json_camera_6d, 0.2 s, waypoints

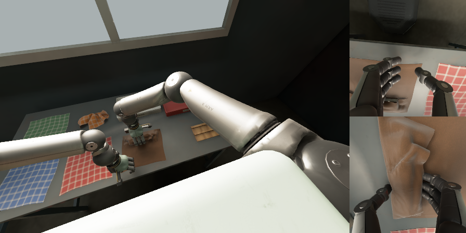R -228 139 769, 0 59 81, 31 77 -56, 64, tips 0 -44 145, 23 38 146, 0 37 146, -23 37 147. L -265 283 630, 0 58 81, -95 25 -18, 30, tips 0 25 145, 23 -23 147, 0 -23 147, -23 -22 147. Base. Head -18 54. Camera 1543, 0 -59 -81
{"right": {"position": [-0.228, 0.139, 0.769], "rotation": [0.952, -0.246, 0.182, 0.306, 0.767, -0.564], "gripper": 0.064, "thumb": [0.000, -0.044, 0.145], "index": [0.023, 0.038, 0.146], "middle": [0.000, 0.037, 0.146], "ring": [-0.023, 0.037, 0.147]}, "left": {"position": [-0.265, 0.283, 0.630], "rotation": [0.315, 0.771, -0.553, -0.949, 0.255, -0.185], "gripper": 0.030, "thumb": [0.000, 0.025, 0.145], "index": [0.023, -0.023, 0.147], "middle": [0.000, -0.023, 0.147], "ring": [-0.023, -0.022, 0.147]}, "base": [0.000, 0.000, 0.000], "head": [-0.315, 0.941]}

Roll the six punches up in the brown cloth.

{"right": {"position": [-0.228, 0.137, 0.771], "rotation": [0.952, -0.246, 0.182, 0.306, 0.767, -0.565], "gripper": 0.048, "thumb": [0.000, -0.020, 0.141], "index": [0.023, 0.023, 0.145], "middle": [0.000, 0.021, 0.144], "ring": [-0.023, 0.022, 0.145]}, "left": {"position": [-0.265, 0.283, 0.630], "rotation": [0.314, 0.772, -0.553, -0.949, 0.255, -0.184], "gripper": 0.030, "thumb": [0.000, 0.025, 0.145], "index": [0.023, -0.023, 0.147], "middle": [0.000, -0.023, 0.147], "ring": [-0.023, -0.023, 0.146]}, "base": [0.000, 0.000, 0.000], "head": [-0.316, 0.941]}
